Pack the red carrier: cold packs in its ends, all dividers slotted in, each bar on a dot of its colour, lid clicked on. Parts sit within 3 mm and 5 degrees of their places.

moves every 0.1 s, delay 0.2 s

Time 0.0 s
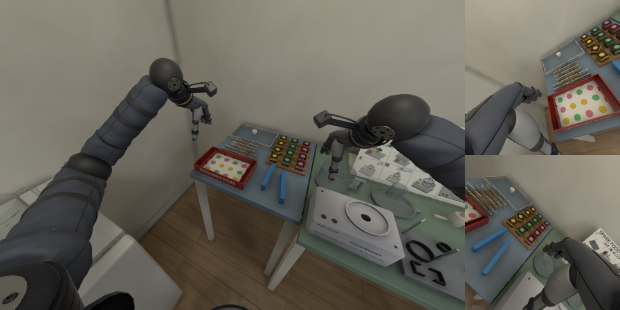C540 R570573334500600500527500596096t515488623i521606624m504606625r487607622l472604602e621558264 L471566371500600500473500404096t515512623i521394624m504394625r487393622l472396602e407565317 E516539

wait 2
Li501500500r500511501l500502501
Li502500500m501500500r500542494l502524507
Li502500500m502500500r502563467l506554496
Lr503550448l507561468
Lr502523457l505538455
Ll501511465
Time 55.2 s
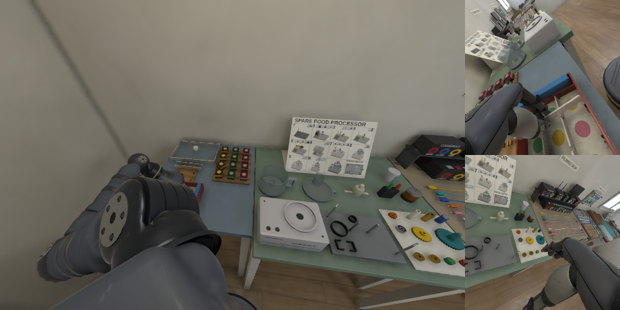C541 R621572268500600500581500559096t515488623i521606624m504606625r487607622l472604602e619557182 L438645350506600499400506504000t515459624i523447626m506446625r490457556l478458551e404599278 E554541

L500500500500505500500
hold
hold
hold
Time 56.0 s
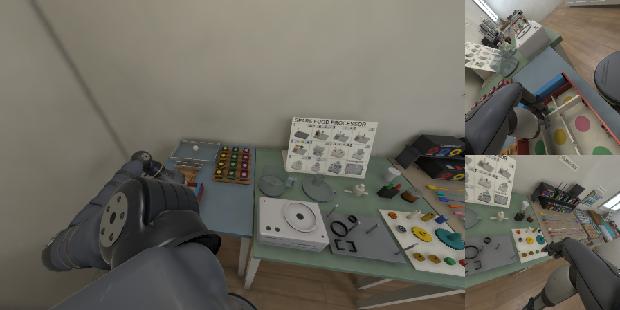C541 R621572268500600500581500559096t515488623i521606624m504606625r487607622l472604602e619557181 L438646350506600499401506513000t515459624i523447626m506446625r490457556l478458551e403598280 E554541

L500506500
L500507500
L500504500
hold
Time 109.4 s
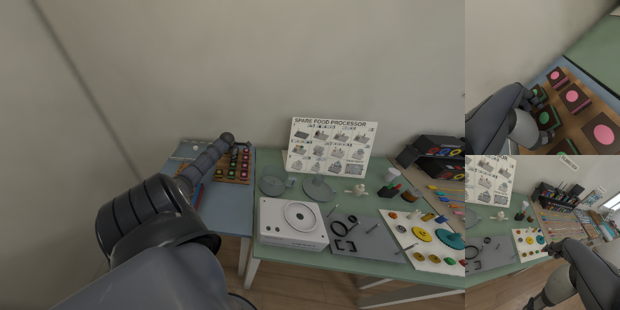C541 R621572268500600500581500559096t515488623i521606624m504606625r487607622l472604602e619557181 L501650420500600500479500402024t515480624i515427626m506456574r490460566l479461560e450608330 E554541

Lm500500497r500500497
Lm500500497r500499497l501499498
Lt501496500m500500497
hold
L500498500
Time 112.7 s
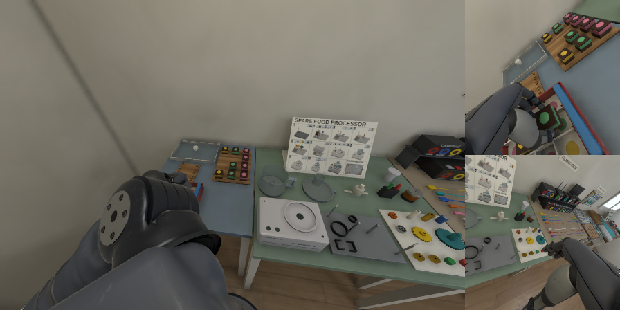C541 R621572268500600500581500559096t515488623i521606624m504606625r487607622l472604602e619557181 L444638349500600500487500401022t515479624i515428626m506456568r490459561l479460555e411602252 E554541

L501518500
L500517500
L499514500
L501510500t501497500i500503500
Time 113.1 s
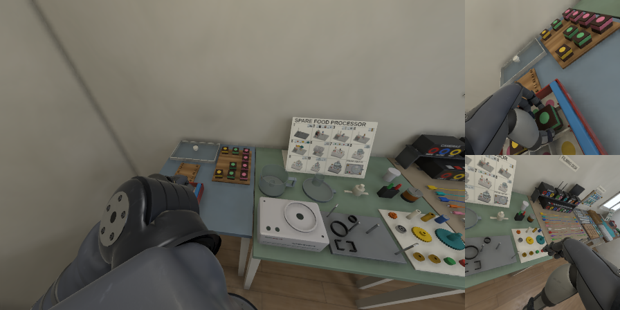C541 R621572268500600500581500559096t515488623i521606624m504606625r487607622l472604602e619557181 L445644349500600500489500401022t515479624i515428626m506456568r490459561l479460555e413604251 E554541

Lt500499500i500501500
L500501500t500501500i500499500
Lt500502500i500498500
Lt500503500i500497500
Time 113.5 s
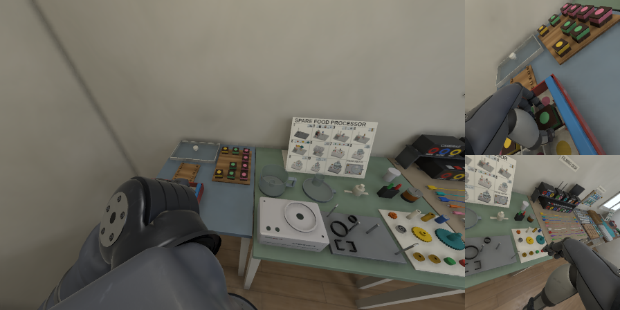C541 R621572268500600500581500559096t515488623i521606624m504606625r487607622l472604602e619557181 L445648349500600500489500401023t515479624i515427626m506456568r490459561l479460555e415606250 E554541

hold
Lm500500502r500500502l500501501
Lm500500504r500501503l500500502
Lm500500504l500500502
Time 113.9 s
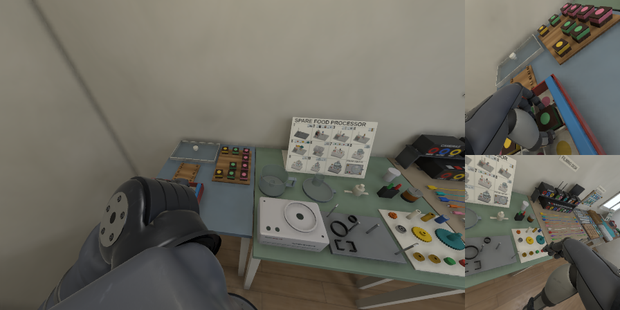C541 R621572268500600500581500559096t515488623i521606624m504606625r487607622l472604602e619557181 L445648349500600500489500401027t515482624i515424626m506456569r490459561l479460556e415606250 E554541

Lm500500503r500500502l500500502
Lm500500502r500500502
Lr500500502
Ll500501501
L500499500
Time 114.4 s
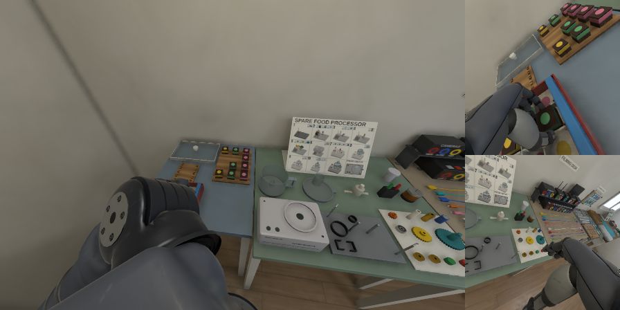C541 R621572268500600500581500559096t515488623i521606624m504606625r487607622l472604602e619557181 L445648349500600500489500401027t515482624i515424626m506457574r490460565l478460558e415606250 E554541

L500496500
L500492500
L500486500
L502482502
L513484512
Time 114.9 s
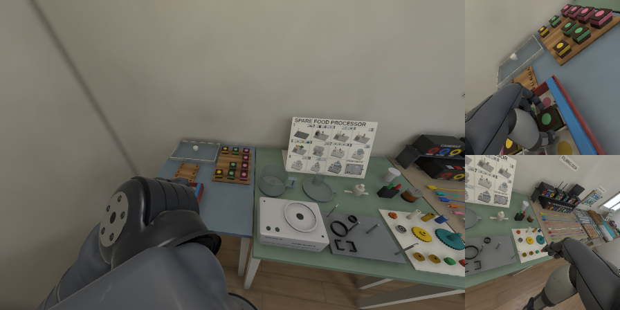C541 R621572268500600500581500559096t515488623i521606624m504606625r487607622l472604602e619557181 L445646349500600500489500401027t515482624i515424626m506457574r490460566l478461559e413605250 E554541

L525488524
L534493532
L537499535
L537501535500501500500
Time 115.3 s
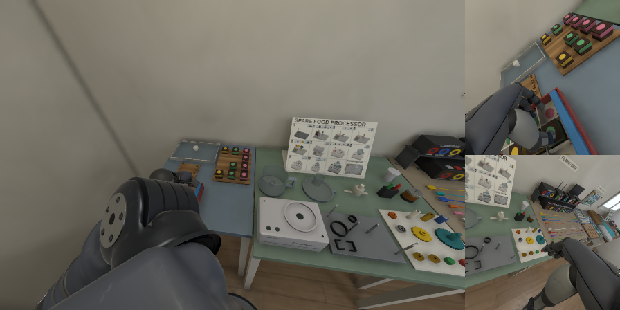C541 R621572268500600500581500559096t515488623i521606624m504606625r487607622l472604602e619557182 L452639357500600500489500401027t515482624i515424626m506457574r490460566l478461559e414610266 E554541

L537500534e516510552
L538500534
L538501535
L537501535
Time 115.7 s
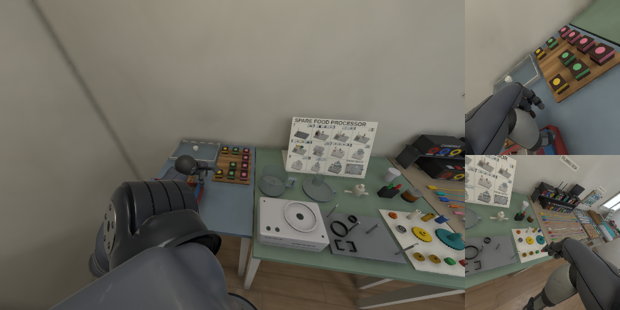C541 R621572268500600500581500559096t515488623i521606624m504606625r487607622l472604602e619557181 L467640370500600500488500401027t515482624i515424626m506457574r490460566l478461559e419615283 E554541

L537501535
L537501534500501500500
L537500534
L538500534
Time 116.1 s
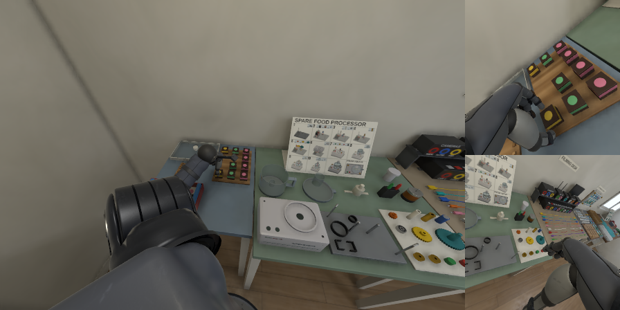C541 R621572268500600500581500559096t515488623i521606624m504606625r487607622l472604602e619557181 L483640386500600500488500401027t515482624i515424626m506457574r490460566l478461559e431617303 E554541

L538501534
L537502535
L536502534
L533502530
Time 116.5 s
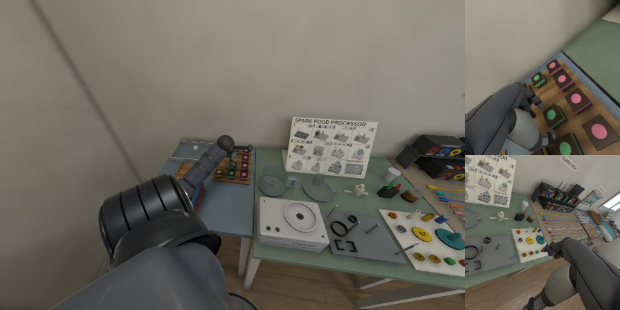C541 R621572268500600500581500559096t515488623i521606624m504606625r487607622l472604602e619557181 L502641404499600499488499401027t515482624i515424626m506457574r490460566l478461559e450614323 E554541

L528504524501501499500
L520506516
L512507509
L505505503
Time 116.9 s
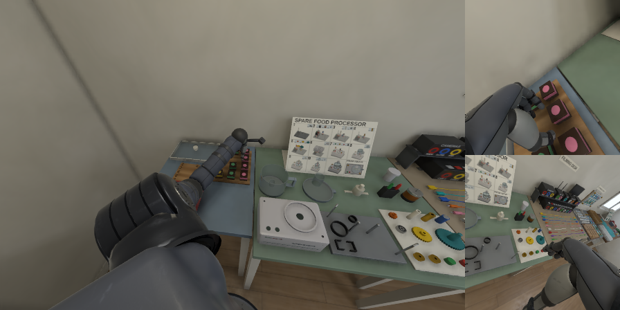C541 R621572268500600500581500559096t515488623i521606624m504606625r487607622l472604602e619557181 L514642415500600499487499401027t515482624i515424626m506457574r490460566l478461559e461611330 E554541

hold
L500500500
hold
L500501500
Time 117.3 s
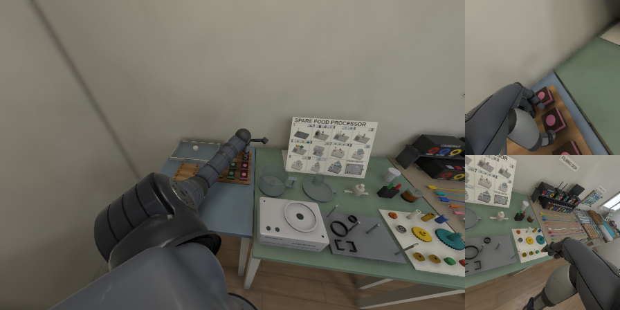C541 R621572268500600500581500559096t515488623i521606624m504606625r487607622l472604602e619557181 L517644418500600500487500401027t515482624i515424626m506457574r490460566l478461559e465610331 E554541

L500506500
L500511500
L501514500
L500513500
L500508500
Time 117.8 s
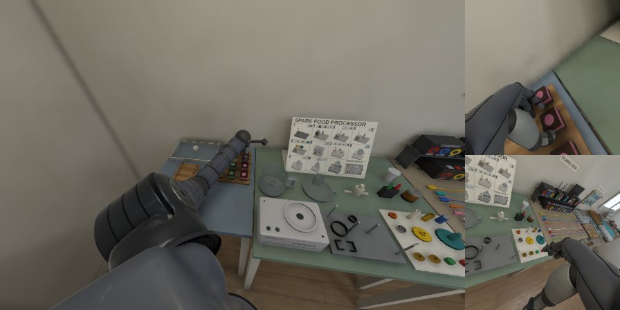C541 R621572268500600500581500559096t515488623i521606624m504606625r487607622l472604602e619557181 L517647418500600500487500401027t515482624i515424626m506457574r490460566l478461559e465611330 E554541

hold
hold
Lt500495500i500505500
Li500506500
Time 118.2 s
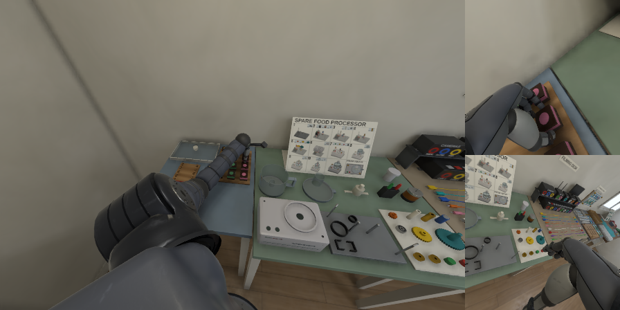C541 R621572268500600500581500559096t515488623i521606624m504606625r487607622l472604602e619557181 L517650418500600500487500401027t515482624i515424626m506457574r490460566l478461559e465611330 E554541

Lt500495500i500507500
Lt500499499i500503499
Lt500496499i500506499m500500499r500500498l501500499
Lt500495499m500500497r500500497l501499498
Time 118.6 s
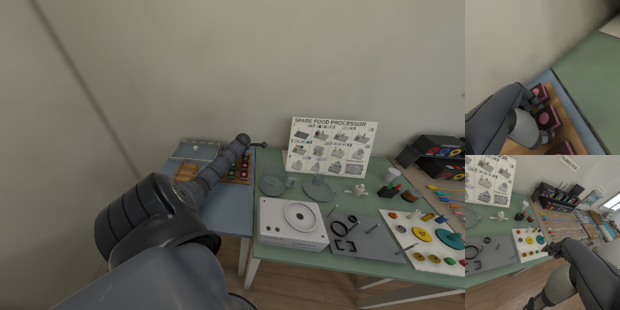C541 R621572268500600500581500559096t515488623i521606624m504606625r487607622l472604602e619557181 L517650418500600500487500401023t515480625i515428626m506457574r490460566l478461559e465611330 E554541

Lt500494499l501500497
Lm500500497r500500497l500500498
hold
L500499500i501505499m500500498r500499498l500499499
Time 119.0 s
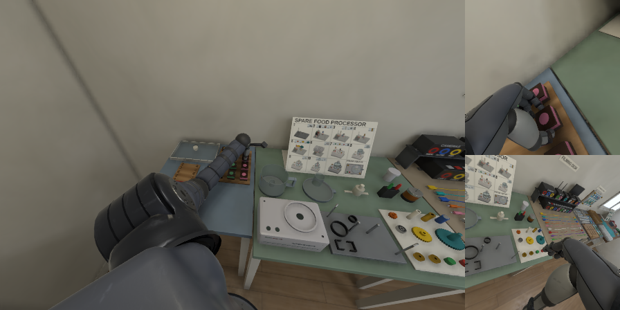C541 R621572268500600500581500559096t515488623i521606624m504606625r487607622l472604602e619557181 L517650418500600500487500401022t515479624i515429626m507457571r490460563l479461556e465611330 E554541

L500494500
L499487499
L493479496
L484475491
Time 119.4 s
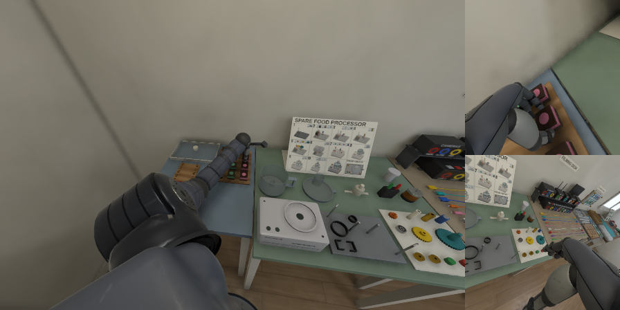C541 R621572268500600500581500559096t515488623i521606624m504606625r487607622l472604602e619557181 L517648418500600500487500401021t515479624i515429626m507456569r490459561l479460555e465611330 E554541

L471479484
L461486478
L456493475e456503481
L455497475
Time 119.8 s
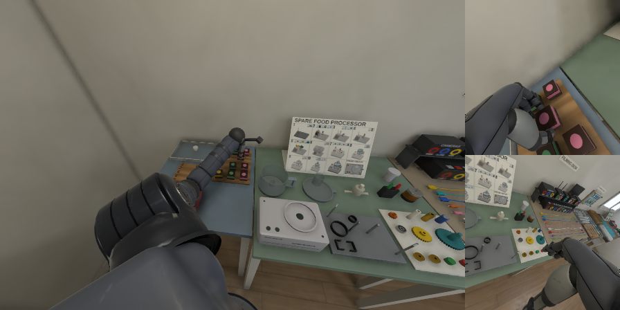C541 R621572268500600500581500559096t515488623i521606624m504606625r487607622l472604602e619557181 L508639413500600500487501401021t515479624i515429626m507457569r490459561l479460555e457611329 E554541

L455499475
L456499474
L456499474
L455499475
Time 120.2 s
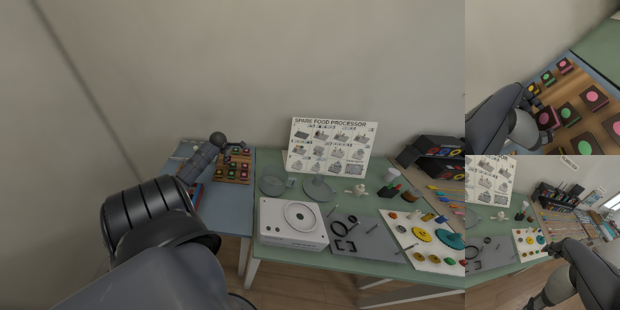C541 R621572268500600500581500559096t515488623i521606624m504606625r487607622l472604602e619557181 L486638400501600501487501401021t515479624i515429626m507457569r490459561l479460555e435613314 E554541

L455499475
L455499475
L455499475
L456499475
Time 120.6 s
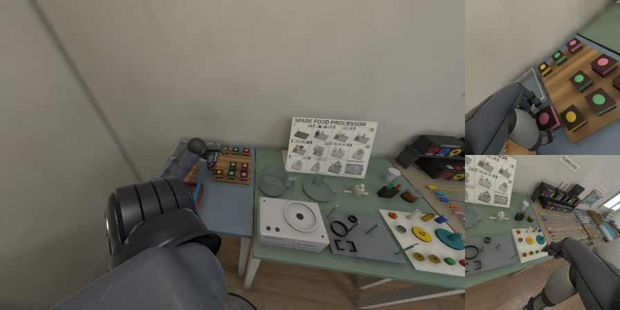C541 R621572268500600500581500559096t515488623i521606624m504606625r487607622l472604602e619557181 L466637389501600500487501401021t515479624i515429626m507457569r490459561l479460555e423613299 E554541

L456499475
L455499475
L455500475
L456499475
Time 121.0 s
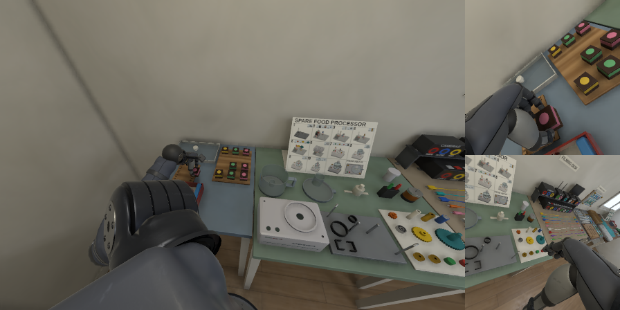C541 R621572268500600500581500559096t515488623i521606624m504606625r487607622l472604602e619557181 L446637377500600500487500401021t515479624i515429626m507457569r490459561l479460555e415611281 E554541

L456499475500499500500
L456499475
L455499475
L456500475
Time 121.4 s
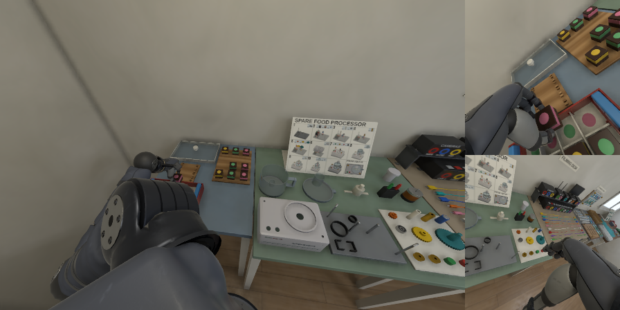C541 R621572268500600500581500559096t515488623i521606624m504606625r487607622l472604602e619557181 L429636367501600501487501401021t515479624i515429626m507457569r490459561l479460555e411607269 E554541

L461501478
L468503482
L478505487
L487506492499500501500
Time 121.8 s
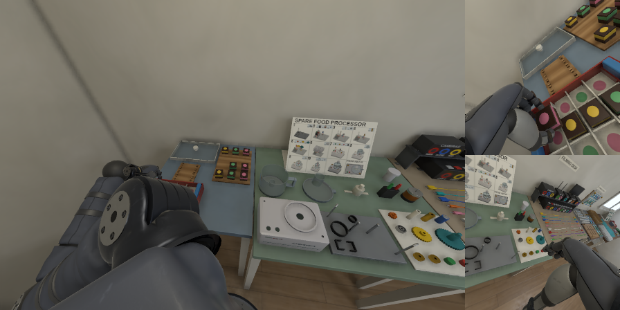C541 R621572268500600500581500559096t515488623i521606624m504606625r487607622l472604602e619557182 L409637356501600501488501401021t515479624i515429626m507457569r490459561l479460555e408600254 E554541

L494503497
hold
L500500500
hold
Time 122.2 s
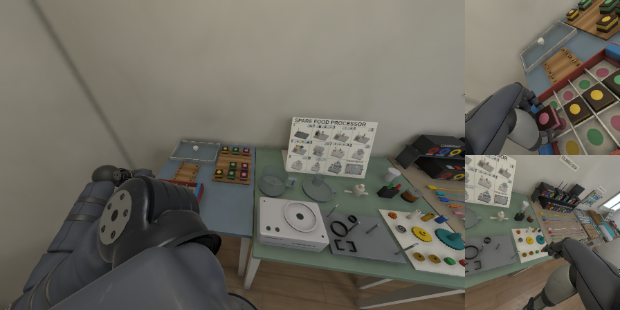C541 R621572268500600500581500559096t515488623i521606624m504606625r487607622l472604602e619557181 L406638354500600500487500401021t515479624i515429626m507457569r490459561l479460555e408599252 E554541

L501501500
L502507501500499500500
L502514501t501495500
L501517501500499500500
L500517500
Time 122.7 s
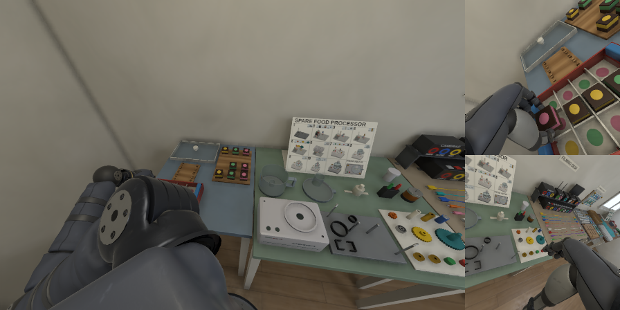C541 R621572268500600500581500559096t515488623i521606624m504606625r487607622l472604602e619557181 L406640354500600500488500401021t515479624i515429626m507457569r490459561l479460555e409601252 E554541

L500514500
L501510500t500496499i500503499
L500505500t500499500i500501500
Lt500501500i500499500
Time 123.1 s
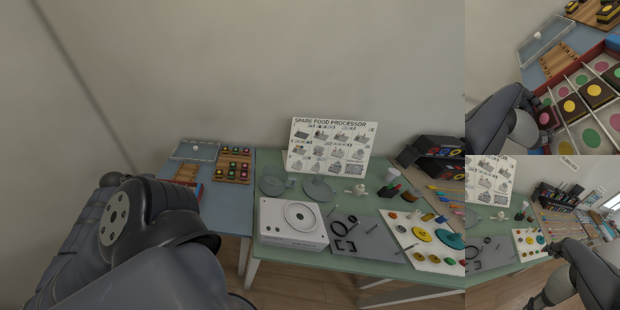C541 R621572268500600500581500559096t515488623i521606624m504606625r487607622l472604602e619557181 L406647354500600500489500401022t515479625i515429626m507457569r490459561l479460555e411603252 E554541

Lt500502500i500498500
Lt500503500i500497500
Lt500503500i500497500
Lt500502500i500497500m500500501r500500501l500500501
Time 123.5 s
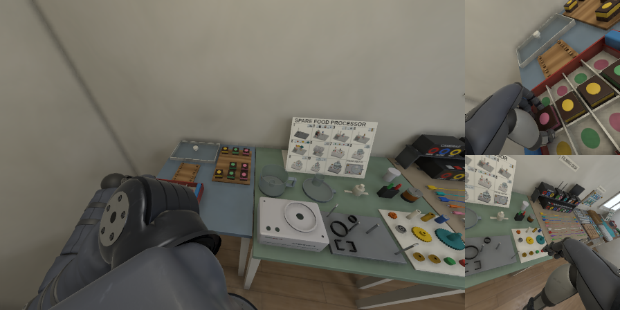C541 R621572268500600500581500559096t515488623i521606624m504606625r487607622l472604602e619557181 L406648354500600500489500401024t515481625i515427626m507457569r490459561l479460555e411603252 E554541

Lt500501500m500500503r500500502l500500502
Lt500499500m500500504r500501503l500501503
Lm500500504r500501503
Lr500500502
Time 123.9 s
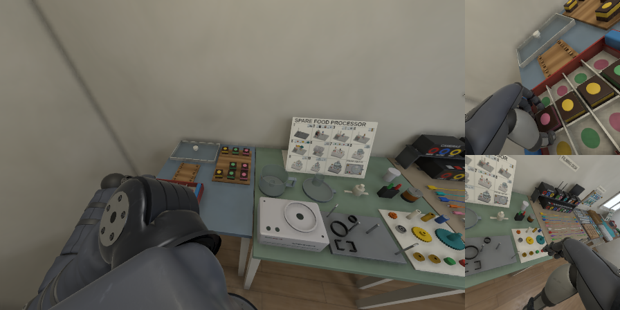C541 R621572268500600500581500559096t515488623i521606624m504606625r487607622l472604602e619557181 L406648354500600500489500401028t515483625i515424626m507457571r490459563l478460557e411603252 E554541

Lr500500502l501500501
Li500501500
hold
L500497500
L500492500
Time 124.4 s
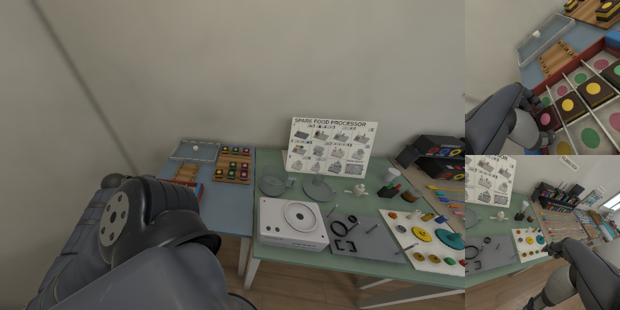C541 R621572268500600500581500559096t515488623i521606624m504606625r487607622l472604602e619557181 L406648354500600500489500401027t515482625i515424626m507457574r490460566l479461559e411603252 E554541

L500486500
L502482502t500501500i500499500
L515483512
L528487523
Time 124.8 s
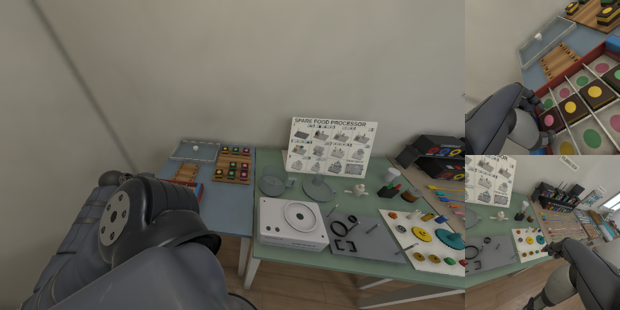C541 R621572268500600500581500559096t515488623i521606624m504606625r487607622l472604602e619557181 L407643355500600500489500401027t515482625i515424626m507457574r490460566l479461559e409601253 E554541

L536494530
L539499534
L541500535
L541500533
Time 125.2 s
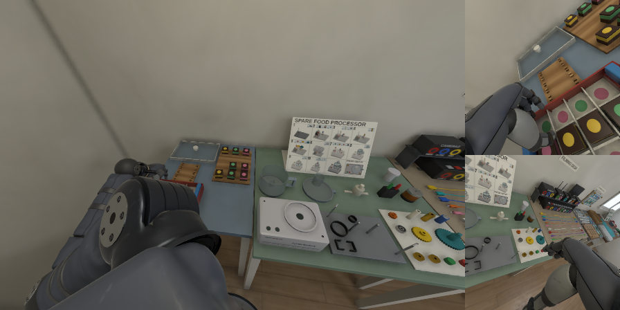C541 R621572268500600500581500559096t515488623i521606624m504606625r487607622l472604602e619557181 L419639365500600500489500401028t515483625i515424626m507457574r490460566l479461559e409603261 E554541

L540500533
L540501534
L541501534
L540501534
